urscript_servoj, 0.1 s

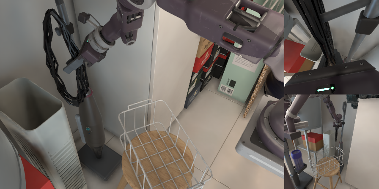R joints -2 77 -21 84 -58 -47 -140, 742 -8 808, 62 37 -70, 51 -86 0, 21. Camera 195 368 1355, 38 -56 -74, -81 -58 3
servoj([-0.0375, 1.3486, -0.3734, 1.4584, -1.0096, -0.8160, -2.4462])
rq_move(205)

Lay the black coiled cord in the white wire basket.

servoj([-0.1020, 1.2891, -0.3729, 1.6249, -0.9036, -0.8564, -2.5545])
rq_move(255)
